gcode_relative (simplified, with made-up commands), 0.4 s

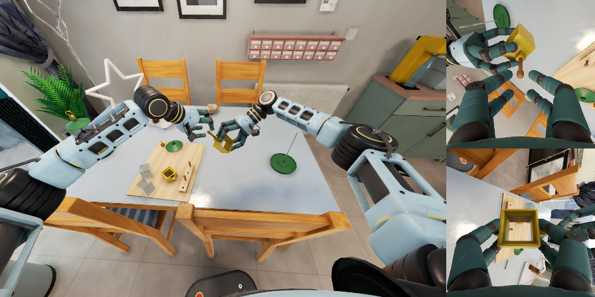R 562 -111 270, -15 78 -61, 6 62 78, 51, tips 19 -35 131, 19 32 130, -19 32 130, -19 -35 131. L 581 -38 335, 36 -58 -73, -2 78 -62, 24, tips 18 20 131, 19 -20 131, -19 -19 131, -19 19 130. Base. Head -11 46. Camera 134 -17 682, 68 -14 -72, -20 -98 0

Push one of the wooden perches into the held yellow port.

T1 G91 G1 X0.0 Y0.0 Z0.0 A0.0 B0.0 C0.0 S35.8
T2 G91 G1 X0.8 Y8.1 Z10.4 A0.0 B0.0 C0.0 S23.8
